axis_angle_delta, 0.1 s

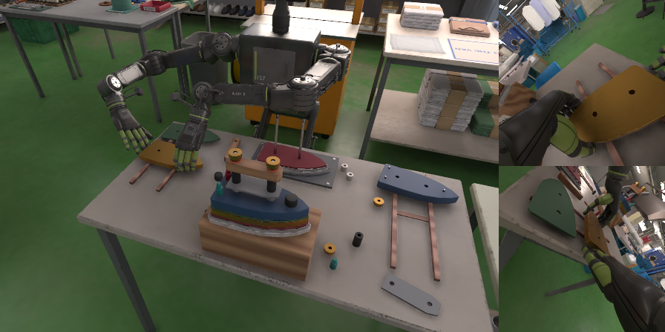R 488 -410 -21, 22 -1 -98, 42 91 9, 29, tips 55 104 75, 26 144 96, 7 152 103, -17 145 97, -40 123 85. L 540 -153 19, 0 -5 -100, -100 5 0, 68, tips 13 -5 125, 20 -90 125, 3 -86 125, -13 -83 122, -28 -85 109. Base. Camera 1231 304 667, -72 -26 -64, -34 94 0

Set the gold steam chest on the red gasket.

right position: 0.0 0.2 0.1; rotation: 0.08 -0.43 0.90 0.3; gripper: 2.8; thumb: 0.0 0.0 0.0; index: 0.1 0.2 -0.2; middle: -0.5 -0.5 0.7; ring: 0.0 0.0 0.0; little: 0.0 0.0 0.0
left position: -0.1 -0.3 0.0; rotation: -0.64 0.17 -0.75 0.3; gripper: 5.3; thumb: 0.5 -1.3 0.0; index: 0.0 1.2 0.0; middle: 0.0 0.2 0.0; ring: 0.0 0.0 0.0; little: 0.0 0.0 0.0
base: 0.0 0.0 0.0
